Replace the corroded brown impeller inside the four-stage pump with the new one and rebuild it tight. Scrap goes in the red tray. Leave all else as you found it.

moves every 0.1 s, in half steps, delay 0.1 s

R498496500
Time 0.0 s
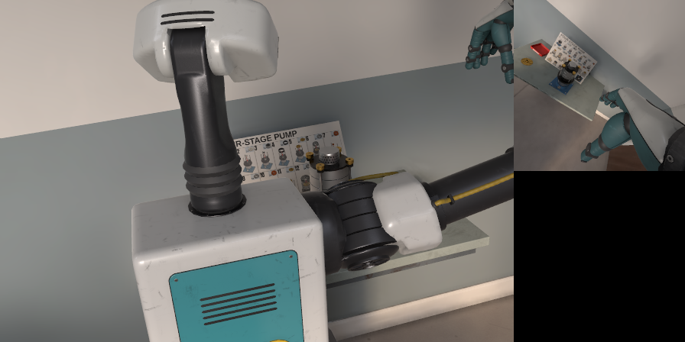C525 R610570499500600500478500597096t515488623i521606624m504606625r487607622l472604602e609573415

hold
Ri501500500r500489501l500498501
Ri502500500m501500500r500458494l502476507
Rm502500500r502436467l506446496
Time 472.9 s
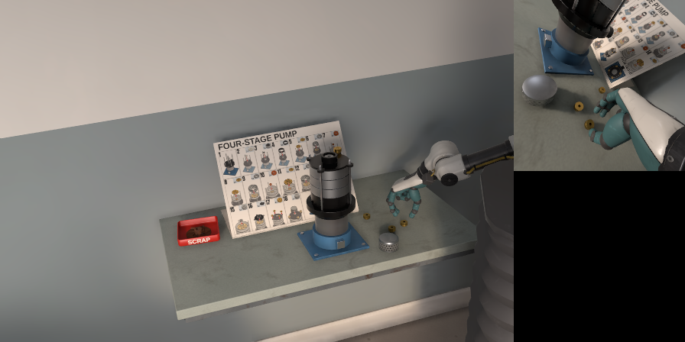C525 R599706600500600500414500552031t515524624i524570625m506570625r490540566l478539560e680625548

R498532498
R498518498
hold
hold
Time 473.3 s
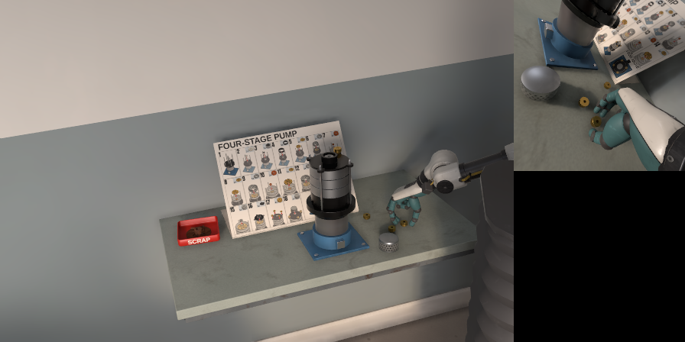C525 R599712600500600499415500552031t515524624i524570625m506570625r490540566l478539560e678628546

hold
Rt500503501i500495500m500495500
hold
Rt500504500i500495500m500495500
Rt500505500i500494500m500495500
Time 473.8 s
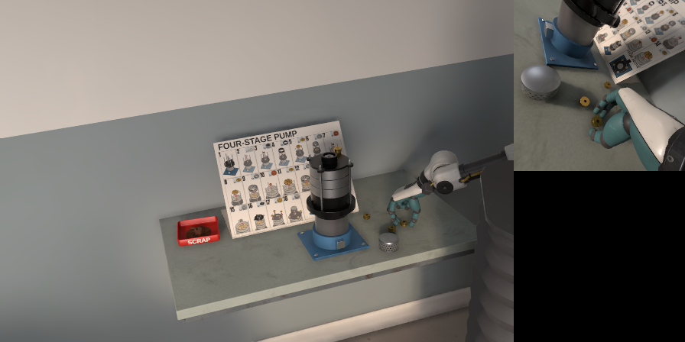C525 R599712600500600499415500552025t515526625i524566625m506566625r490540566l478539560e678628546

Rt500505500i500495500m500495500
Rt500504500i500494500m500495500
Rt500505500i500494500m500495500
Rt500503499i500498499m500499499
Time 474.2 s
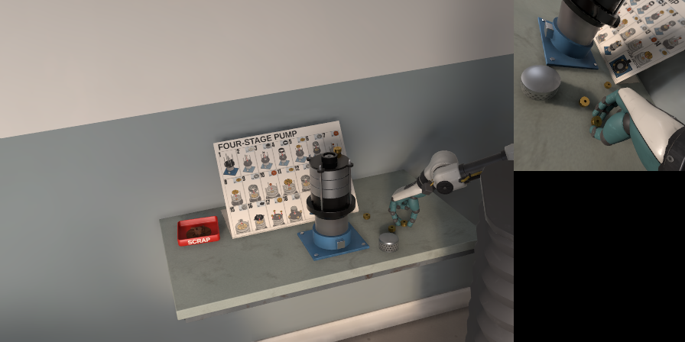C525 R599712600500600499415500552016t515530625i524560626m506561626r490540566l478539560e678628546

Rt500509497i499497498m500497498r500500499l501501498
Rt501515495i499496497m500495497r500500497
Rt501516495i499494498m500494497l501501497
R498488498t501514496i499493498m500493497r500500497
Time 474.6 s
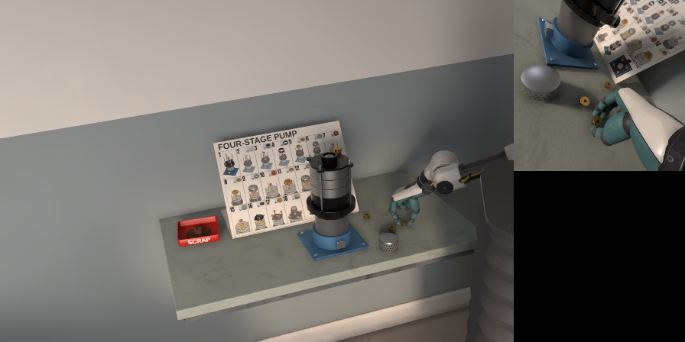C525 R599712600500600499415500553013t515532624i524560625m506561625r490540564l479540558e678628546

R498480498r500500497l500500498
R498470500l500500498
R498468500t502513496r500500497l500500498
R498476500
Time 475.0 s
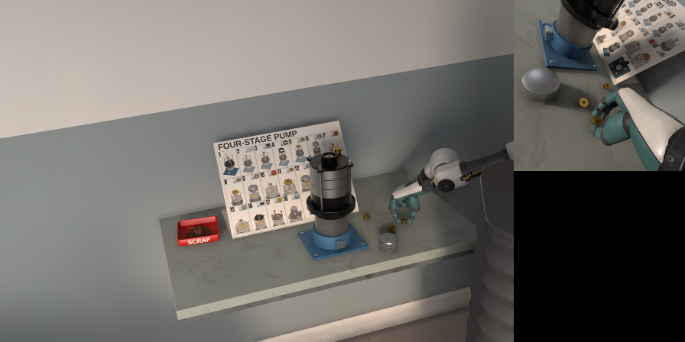C525 R599709600500600500415500553013t515532624i524560625m506561625r490540561l479540556e680625548

Rr500500497l500501498
hold
R498496498
Rr499501498l500501498
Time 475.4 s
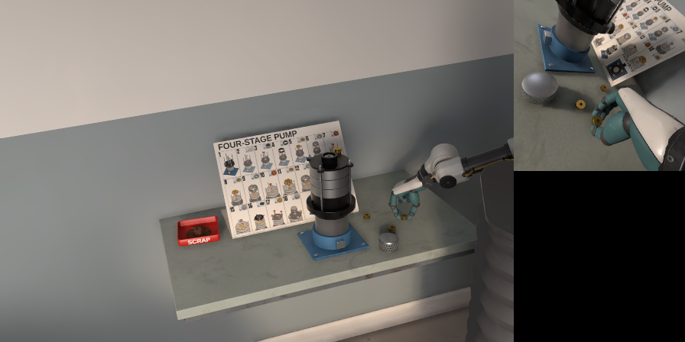C525 R599707600500600499415500553013t515532624i524560625m506561625r491540558l479541553e681624548

R498486498
R496468497
R487440493502506500500r500501499l500500499
R474414489500512500500
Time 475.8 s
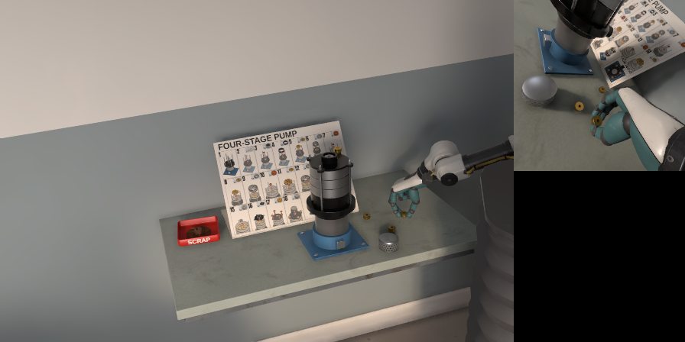C525 R598702600500600500415500553013t515532624i524560625m506561625r490541557l478542552e683621551

R461390482500518500500
R453376479500522500500t502513496r500502499
R449372478500524500500
R449372478500524500500
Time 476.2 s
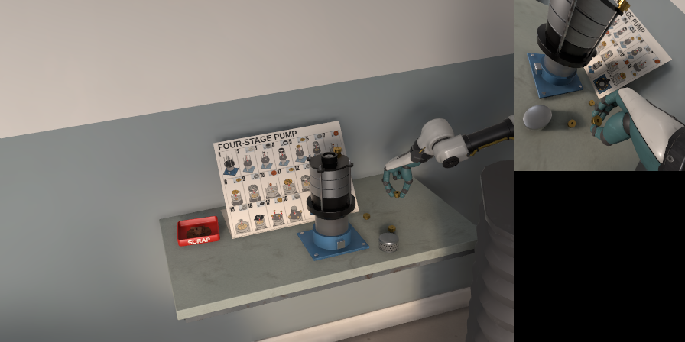C525 R590680596500600500424500565013t516532624i524560625m506561625r490543556l478542551e684609561

R447370478500524498500
R449372478498524498500
R447378478498518500500e452426558
R447392478500506500500e459484525
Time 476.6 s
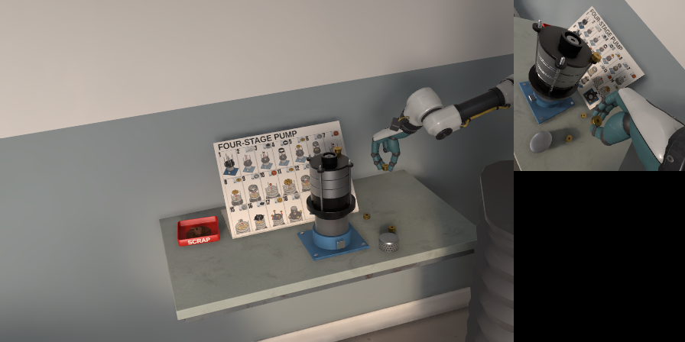C525 R580655592500600500434500575013t516532624i524560625m506561625r490543555l478542551e677592575

R442404474500490500500e461560488
R429420468500460500500e452588476
R416434461500432500500e436586475
R413456463500414500500
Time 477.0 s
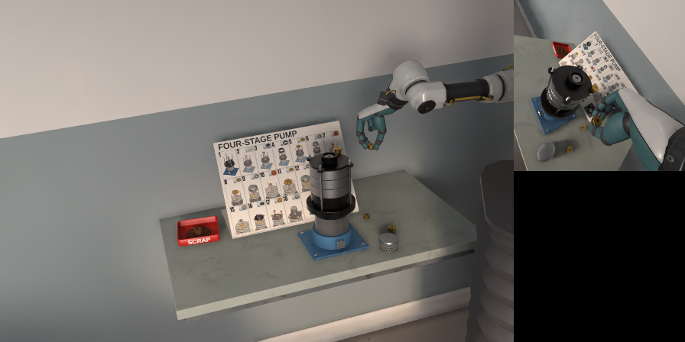C525 R568639587500600500419500559013t516532624i524560625m506561625r490543555l478542551e667605571

R417474466500408500500
R425486469500408500500
R428490470500408502500
R430492470502408502500
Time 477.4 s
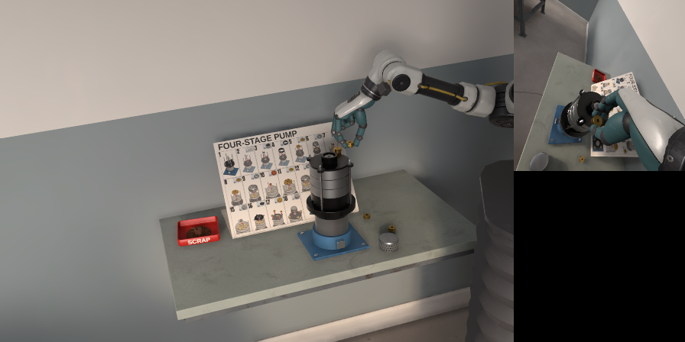C525 R553635581501600499400501502013t516532624i524560625m506561625r490543555l478542551e649616567

R430492470502406502500
R431492468502406500500
R434496471500408500500
R450510476500408500500
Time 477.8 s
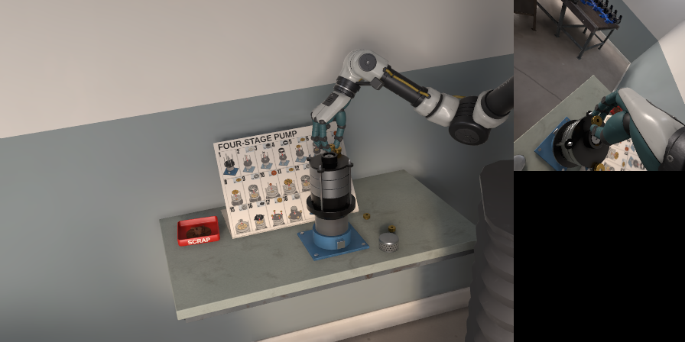C525 R539635575501600500418500442013t516532624i524560625m506561625r490543555l478542551e621619559

R467524483500416502500
R485534491502436502500
R497534495502460502500
R505522497502480500500
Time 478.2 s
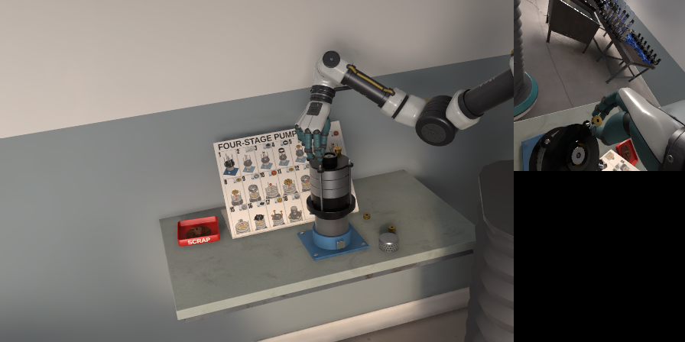C525 R534641573500600500452500412013t516532624i524560625m506561625r490543555l478542551e606615554

hold
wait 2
R500496498
hold
R502496500
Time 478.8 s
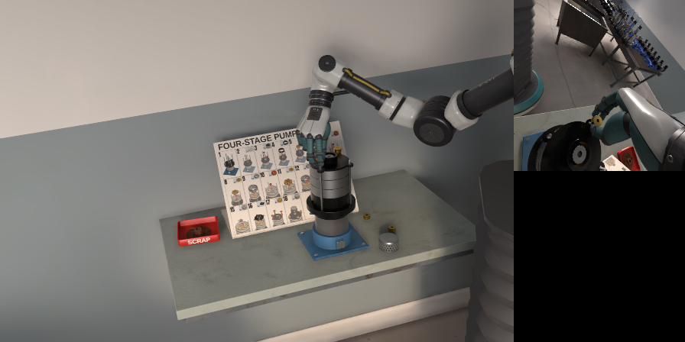C525 R534642573500600500455500411013t516532624i524560625m506561625r490543555l478542551e605615553

hold
hold
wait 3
R505496497
R505496495
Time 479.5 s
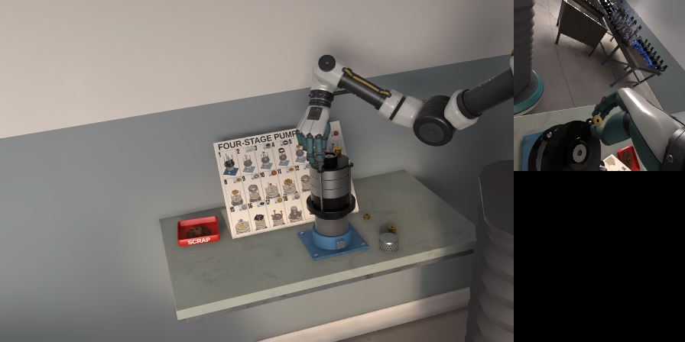C525 R535642573500600500455500411013t516532624i524560625m506561625r490543555l478542551e605615553

Rt503513496i498492497
hold
hold
R500502498
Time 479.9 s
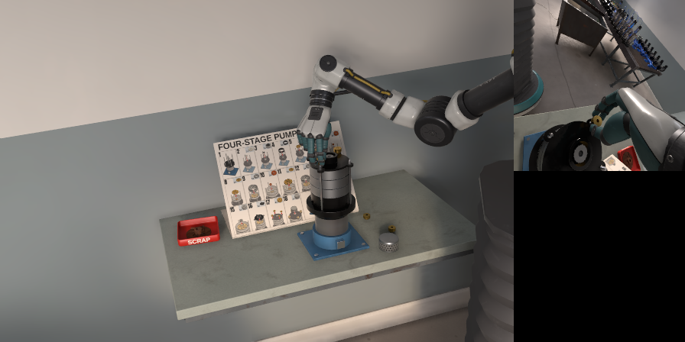C525 R535642573500600500455500411013t517532624i524559625m506560625r490543555l478542551e606615553

R500508498
R500514498
R501516496t500513496
hold
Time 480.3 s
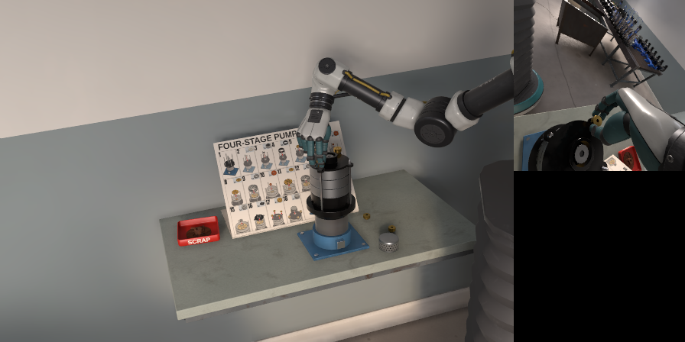C525 R535645573500600500455500411013t517532624i524560625m506560625r490543555l478542551e606615553

R502502498
hold
hold
R502498498500544500500
R502498498500588500500
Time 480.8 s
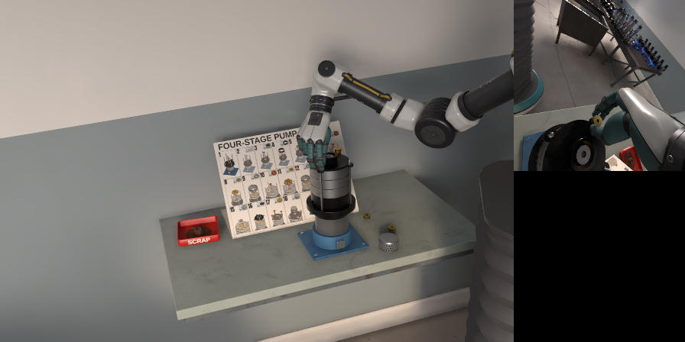C525 R535646573500600500448500415013t517532624i524560625m506560625r490543555l478542551e608617553

R504498499500614500500
R502498498500616500500
R503498496502616500500
R501498496502618500500
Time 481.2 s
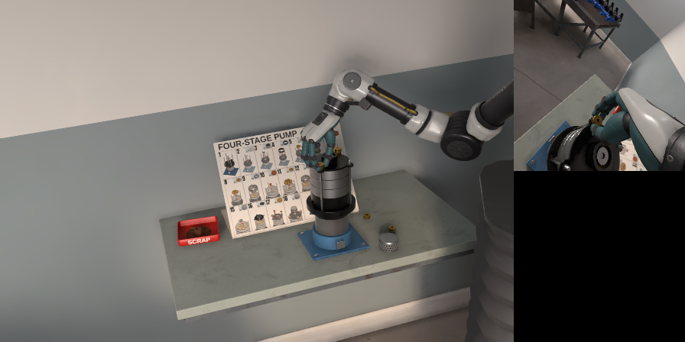C525 R535646573501600500403501475013t516533624i524560625m506561625r490543555l478542551e623628550

R501498496502618500500
R500496498500618500500
R502496498502616500500
R502498498502618500500
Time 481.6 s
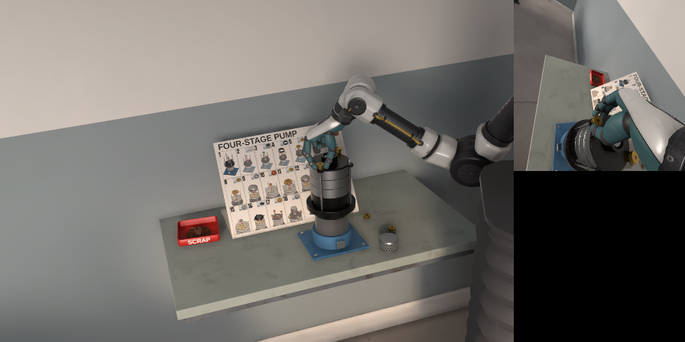C525 R535646573500600499414500551013t516532624i524560625m506561625r490543555l478542551e618636531

R503498496502616498500
R502496498500616498500
R502496498500614498500
R502496498502614498500
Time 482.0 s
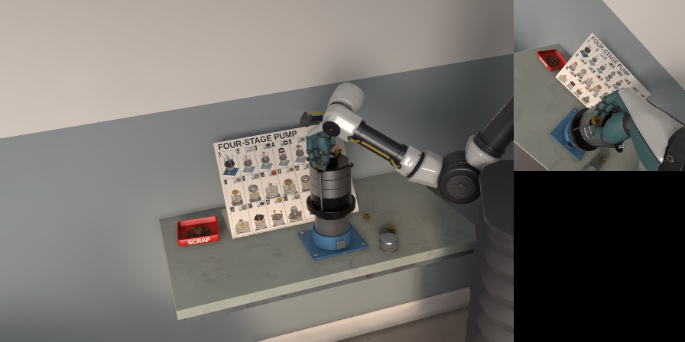C525 R535646573500600499475501597013t516532624i524560625m506561625r490543555l478542551e604634516

R503496496502616498500
R503496496502610498500
R502496498502572500500
hold
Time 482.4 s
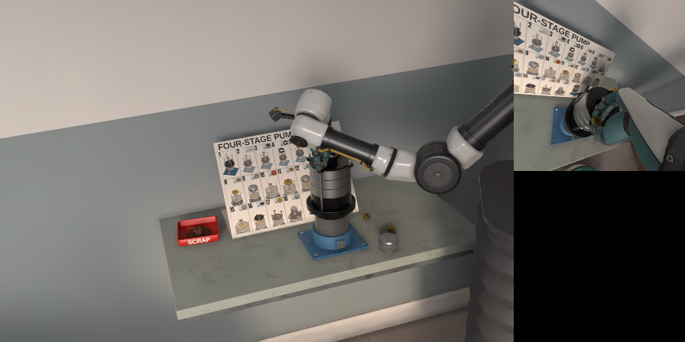C525 R535646573500600500542500591013t516532624i524560625m506560625r490543555l478542551e592625516

R503496496500506500500
hold
hold
hold
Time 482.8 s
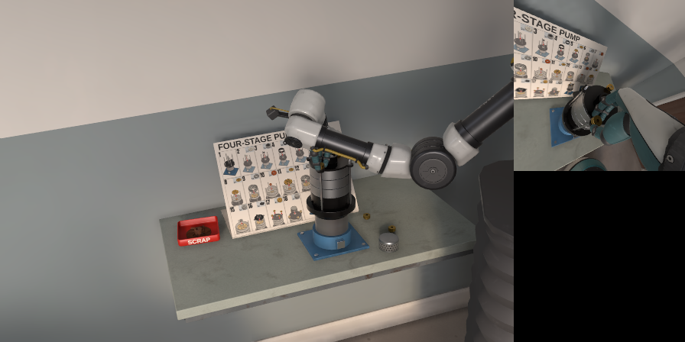C525 R535646573500600500545500590013t516532624i524560625m506561625r490543555l478542551e591624516

Rt500506498i499496499m500497499
Rt500499500i500499500m500499500
R502496498500496500500t500498500i500502500m500502500
R502496498500484500500t500496500i500504500m500504500
R502496498500448500500t500495500i500507500m500506500r500499502l500499501
R500496498500412502500t499495500i499507500m500507500r500496504l501497503
R502498500500390502500t499498500i499504500m500508501r500499505l501498505
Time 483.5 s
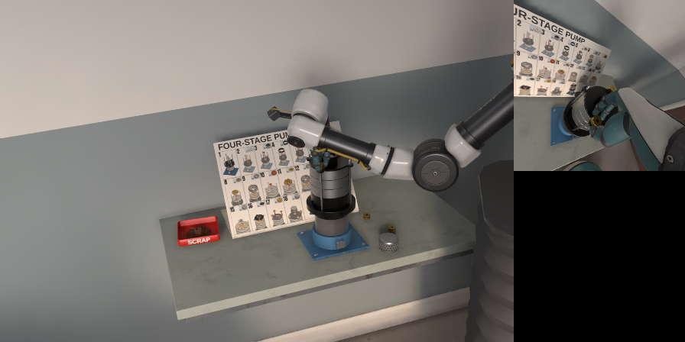C525 R535646573501600500524500597022t516527624i524565625m506563624r490543556l478541551e597629514

R502498500500384500500m500508501r500499503l501499503
R502496500500384500500r500500506l500500502
R500494498500384502500m500499500l500500502
R500494498500386502500r500499505
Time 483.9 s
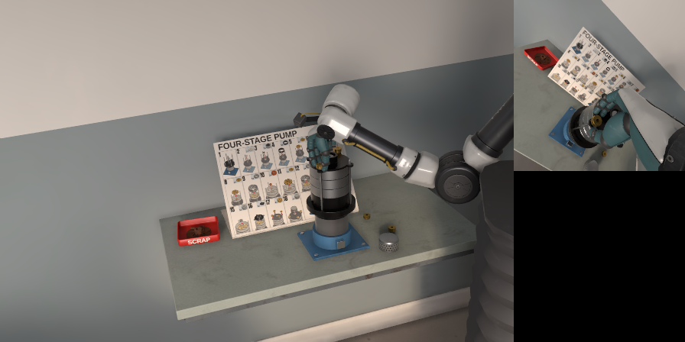C525 R535646573501600500450501586029t515526624i523568625m506571625r490541563l478539555e611636521

R499496496500386502500m500497500r500500502
R499496496500386502500l501500502
R501496496500386502500
R501494496498386502500
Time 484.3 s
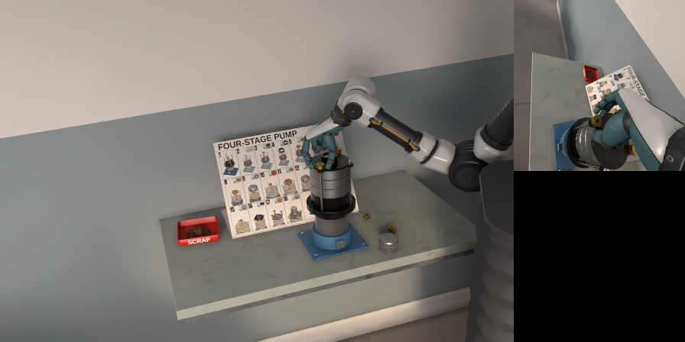C525 R535646573501600501404500527027t515526624i523568625m506568625r490540566l479539558e622634540

R501494496498386500500l500500501
R500494498498386500500l500500501
R500496498498384500500
R500496498498386502500
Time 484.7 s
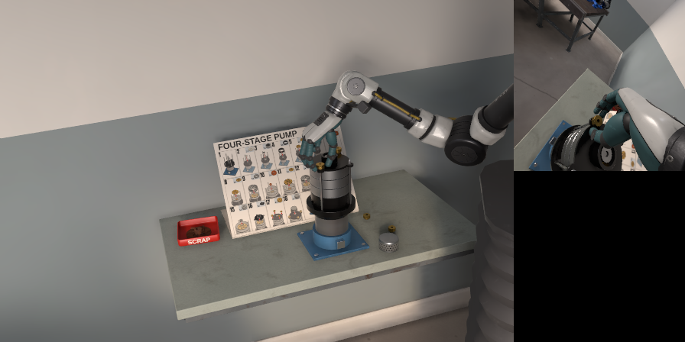C525 R535646573501600501412501452027t515526624i523568625m506568625r490540566l479539559e618624552

R499494496498392502500
R501494496498428502500
hold
R504496499500494500500
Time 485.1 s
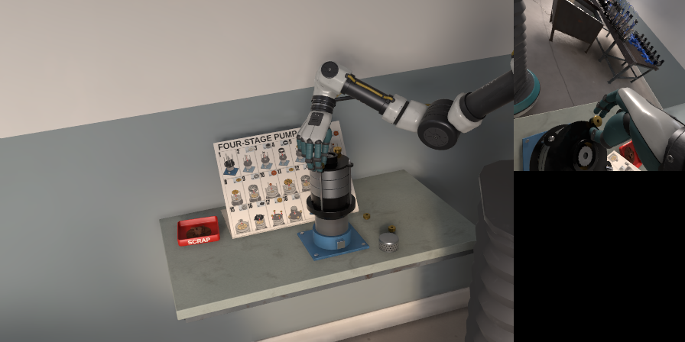C525 R535646573500600500455500411027t515526624i523568625m506568625r490540566l479539559e606616553

hold
hold
Rt500504500i500496500m500495500
R499496496500498500500
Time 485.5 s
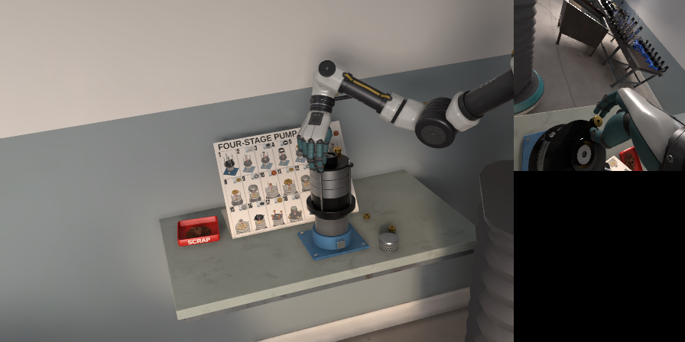C525 R535646573500600500455500411027t515526624i523568625m506568625r490540566l479539559e606616553

Ri500495500m500495500
R501496496502502500500t500504500i500495500m500495500
R502496498502510500500i500495500
R502496498500522500500t500499500i501500500m501500500
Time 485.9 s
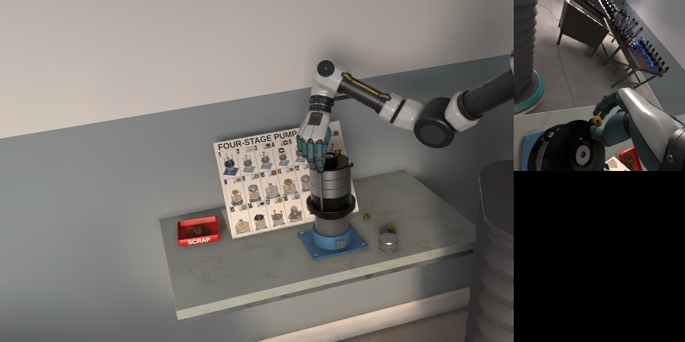C525 R535646573500600500455500411017t515530624i523562625m506562625r490540566l479539559e606616553

R502498498500554500500t501509498i500497499m500496498r500500499l500500499
R502498498500588498500t502518494i499492497m500492496r500500497l500500497
R503498496500610500500t503524491i498489496m499489495l501500497
R503496496500614500500i498489495r500500497
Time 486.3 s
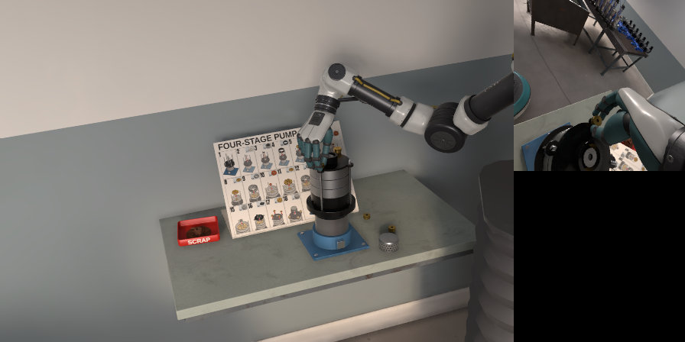C525 R535646573501600500423501437013t515533624i524561625m506560625r490540564l479539558e618623553

R501496496500614502500t503522492i497487496m499488495r500500497l501501498
R499496496502612500500i497487495l500500498
R499496496502614500500r500500497l500500498
R501496496500614500500r500500497l500500498
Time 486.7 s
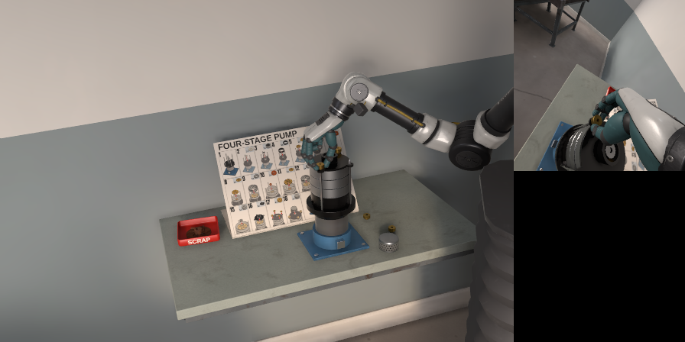C525 R535646573500600500400500507012t515533624i524561625m505559625r490540561l479539555e623634541

R500496498500616500500
R500496498500614498500r500501497l500501498
R500496498500616498500
R500496498500614498500
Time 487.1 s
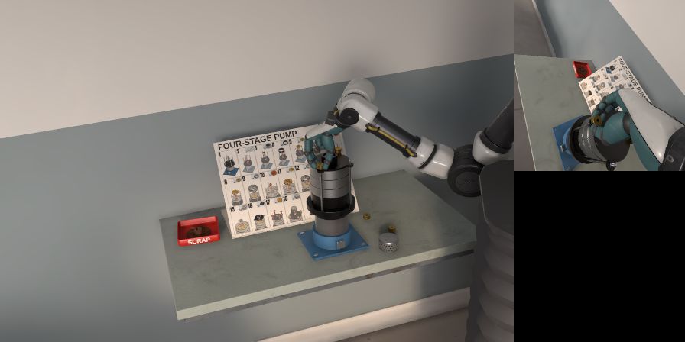C525 R535646573499600499433500575012t515533624i524560625m505559625r491541558l479540553e612637521

R500496498501616496500
R500496498501614496500t503523491i498488496m500490496r499501499l500501499
R500494498502614498500
R502494498502606498500
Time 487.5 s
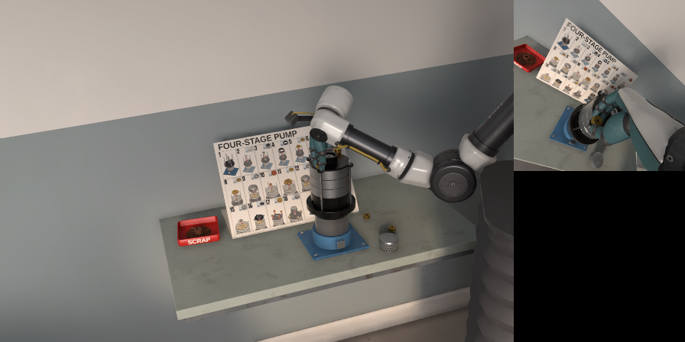C525 R535646573500600499505501600012t515533624i524560625m505559625r490541557l478541551e597629515

R502494498502572500500
Rt502521492m500491495r500502499
R502494498500506500500t502520493i498489496m500492496
Rt502519493i498490496
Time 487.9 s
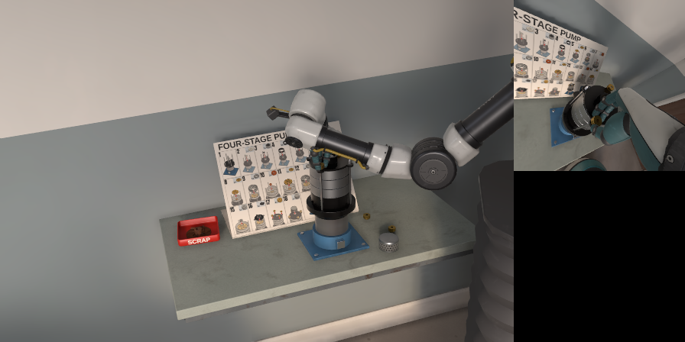C525 R535646573500600500544500590012t515533624i524560625m506559625r490543556l478541551e591624516

Ri498490497
Rt501510497i499495498m500496498
R502496498500502500500t500501500i500500501m500499500
R502496498500498500500t500498500i500502500m500502500
R502496498500492500500t500496500i500504500m500504500
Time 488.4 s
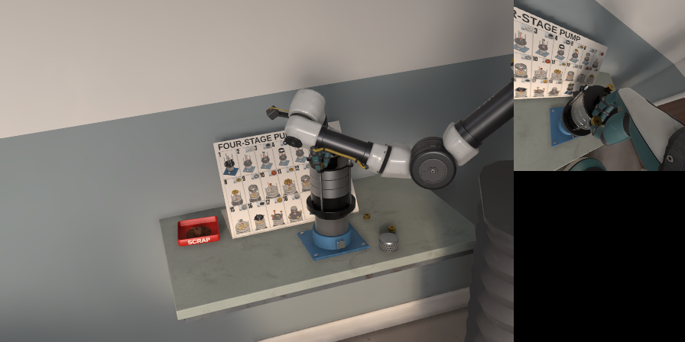C525 R535646573500600500545500589014t515531624i524561626m506559625r490543556l478541551e591624516

R500498498500466500500t500495500i500507500m500508500r500498502l500499502
R501498496500430500500t500495500i500506500m500508500r500499503l501497503
R501498496500400500500t500497500m501508501r500498506l500498505
R504498499500388502500t500499500m501508501r500499504
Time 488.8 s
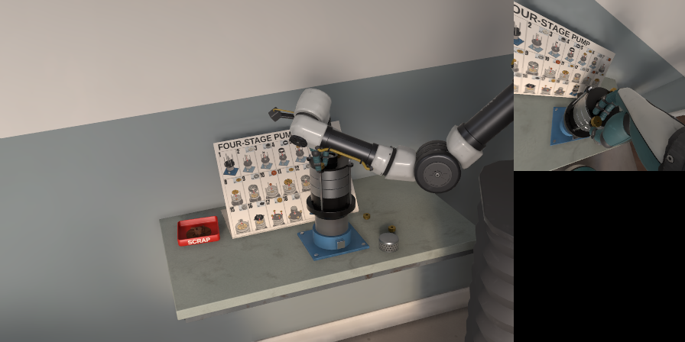C525 R535646573501600500516500599025t515526624i524568625m505564624r490542558l478539553e598630514

R504498501500384502500m501507501r500497504l500500502
R502498498500384502500m500501500r500498503l501500502
R499496496500384500500m500498500r500499503
R499496496500384500500
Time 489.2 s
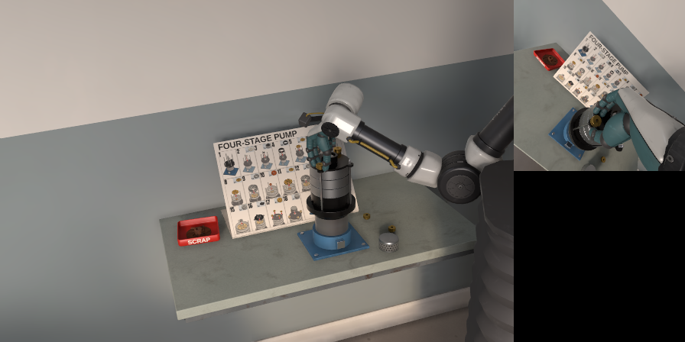C525 R535646573500600500442501582029t515525624i524568625m506570625r490539563l478539557e612637523

R499494496500384502500m500498500r500500502l500500502
R501496496500384502500r500501502
R501496496498386502500
R501496496498386500500
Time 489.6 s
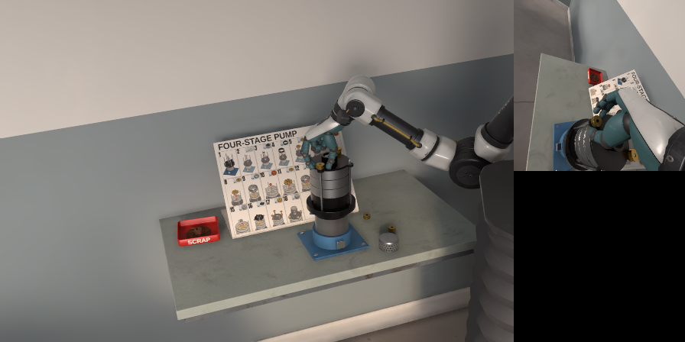C525 R535646573501600501401501517028t515525624i524568625m506568625r490540566l478539559e623633542

R501494496498386500500
R501496496498386502500
R500496498498384502500
R500496498498384500500
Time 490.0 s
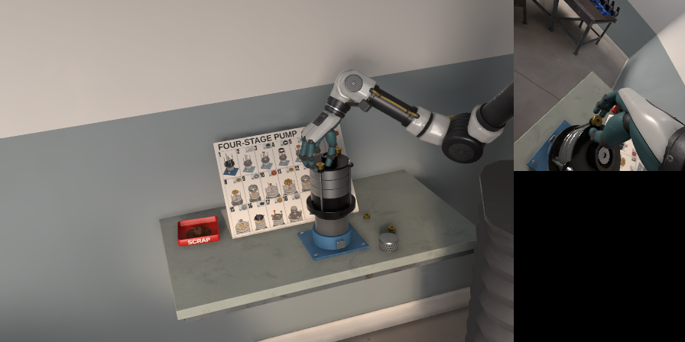C525 R535646573500600501417501444028t515525624i524568625m506568625r490540566l478539559e616622553

R499494496498408500500
R499494494498450500500
R503494496
hold
